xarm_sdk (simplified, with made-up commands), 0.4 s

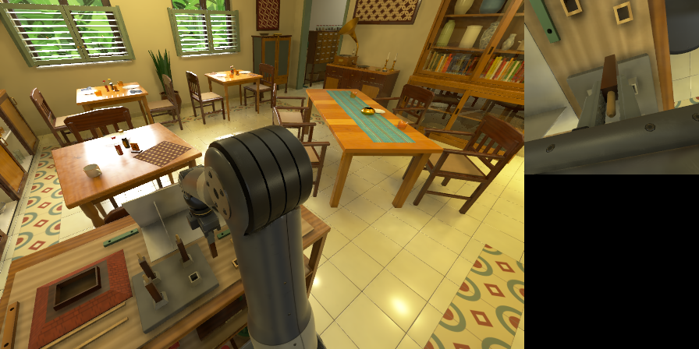R 441 -9 175, -1 0 -100, -100 1 1, 17. Base. Camera 11 102 719, 65 -48 -59, -59 -80 0
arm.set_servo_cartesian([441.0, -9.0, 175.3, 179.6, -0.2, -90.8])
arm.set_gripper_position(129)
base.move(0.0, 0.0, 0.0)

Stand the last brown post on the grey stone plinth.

arm.set_servo_cartesian([424.7, 67.0, 175.1, 179.5, 0.2, -90.8])
arm.set_gripper_position(0)
